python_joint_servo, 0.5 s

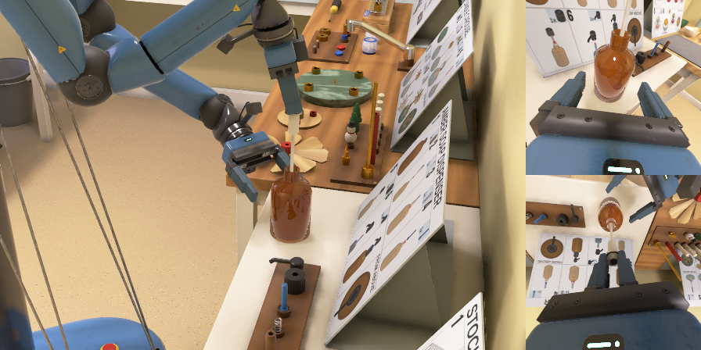R joints -24 19 101 -4 -106 13, 546 -26 280, 25 4 -97, -16 99 0, 20. L joints -9 -1 65 92 -37 72, 513 13 83, 62 -71 -33, -75 -66 0, 94. Torso joints 830. Base. Camera 627 -1214 831, -10 86 -51, 99 12 1
right.servo_j([-0.414, 0.339, 1.771, -0.066, -1.856, 0.223])
right.gripper.move(0.020)
left.servo_j([-0.151, -0.022, 1.137, 1.602, -0.653, 1.253])
left.gripper.move(0.094)
torso.move(0.830)
base.move(0.000, 0.000, 0.000)

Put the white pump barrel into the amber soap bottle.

right.servo_j([-0.413, 0.272, 1.620, -0.062, -1.637, 0.236])
right.gripper.move(0.015)
left.servo_j([-0.244, 0.139, 0.878, 1.784, -0.582, 1.085])
